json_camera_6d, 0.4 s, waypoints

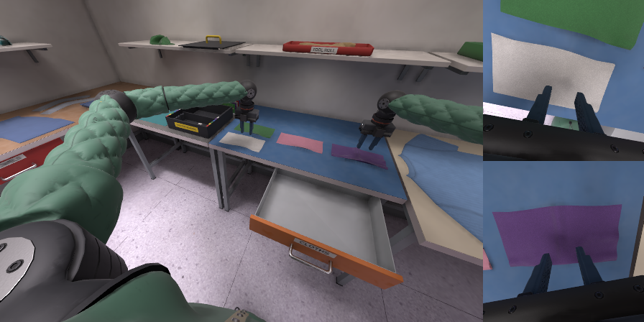R 584 -69 760, 1 76 66, 96 19 -23, 40. L 28 -158 857, 1 75 66, 91 26 -31, 38. Base. Camera 1275, 0 -75 -66
{"right": {"position": [0.584, -0.069, 0.760], "rotation": [0.293, -0.629, 0.720, 0.956, 0.186, -0.227], "gripper": 0.040}, "left": {"position": [0.028, -0.158, 0.857], "rotation": [0.408, -0.607, 0.682, 0.913, 0.260, -0.314], "gripper": 0.038}, "base": [0.000, 0.000, 0.000]}

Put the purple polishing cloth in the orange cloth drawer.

{"right": {"position": [0.569, -0.083, 0.775], "rotation": [-0.186, -0.640, 0.745, 0.983, -0.127, 0.135], "gripper": 0.037}, "left": {"position": [0.092, -0.141, 0.838], "rotation": [0.407, -0.630, 0.662, 0.913, 0.261, -0.313], "gripper": 0.035}, "base": [0.000, 0.000, 0.000]}
